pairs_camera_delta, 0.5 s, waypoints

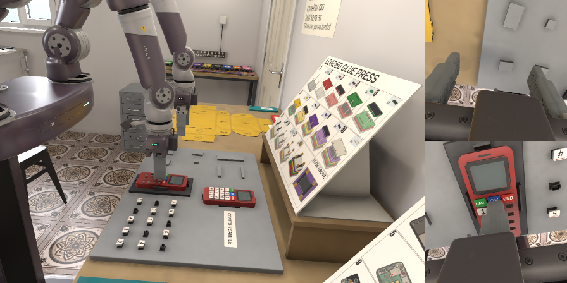R -140 88 760, -6 92 39, -4 39 -92, 0. L -99 -51 954, -6 92 39, -3 39 -92, 94. Base. Camera 1274, 7 -92 -39

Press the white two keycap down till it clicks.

R: position x=-6 y=-3 z=-41 rotation rx=+0.0 ry=-0.3 rz=+0.7 grip=+1 | L: position x=+2 y=+1 z=+1 rotation rx=+0.0 ry=+0.0 rz=+0.1 | base forward=+0 left=+0 turn_left=+0.0
